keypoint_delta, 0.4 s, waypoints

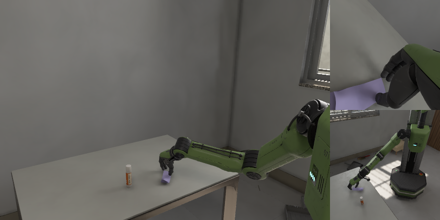R 19 612 1112, 5 97 24, -55 -18 82, 32, tips 14 25 124, 21 71 125, 7 71 125, -10 40 66. Camera 1101, 0 27 96, 100 -1 0

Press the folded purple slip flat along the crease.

R489507507526496486520504494t501497500i500500500m500500500r500500500
